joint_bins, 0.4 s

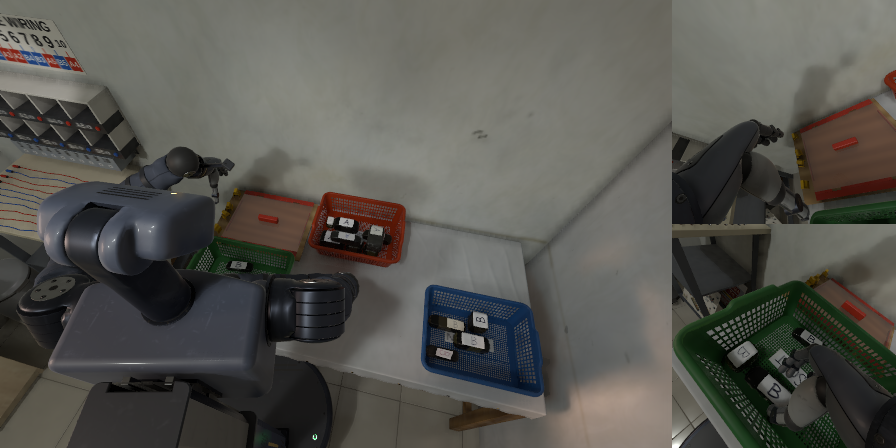R joints 32 15 -88 120 8 -90 92, 274 88 801, -23 23 -94, 97 13 -21, 50, tips 15 14 124, 24 79 126, 6 79 125, -10 41 66, -21 39 60. L joints 67 30 -58 113 42 -102 63, 542 93 1048, 0 0 -100, -100 0 0, 96, tips 15 12 123, 21 -106 124, 4 -106 125, -13 -107 122, -28 -104 102. Torso joints 721. Base. Camera -150 -250 1780, 60 -2 -80, -1 -100 2

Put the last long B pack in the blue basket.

127 128 124 124 126 133 131 132 128 128 128 128 128 128 128 128 128 128 128 128 128 128 128 128 128 128 128 128 128 128 255 128 128 128 128 128 128 128 128 128 128 128 128 128 128 128 127 128 128 128
